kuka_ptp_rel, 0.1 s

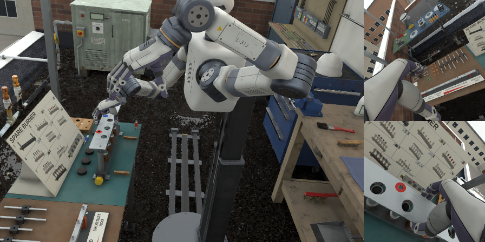R joints 24 20 -48 119 0 -99 57, 474 -73 1027, 1 0 -100, 99 -13 1, 62, tips 15 7 124, 24 85 126, 6 85 125, -10 43 56, -22 42 51. L joints 40 125 -14 94 125 -79 -5, 348 534 1495, 0 0 -100, -100 0 0, 96, tips 15 12 123, 21 -106 124, 4 -106 125, -13 -107 122, -28 -104 102. Torso joints 880. Base. Camera 371 1211 1832, -16 -84 -52, -99 13 10

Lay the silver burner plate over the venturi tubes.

R: PTP_REL {A1 -0.18, A2 0.03, A3 -0.11, A4 -0.03, A5 -0.16, A6 0.17, A7 0.10}
R: GRIP(47.0)
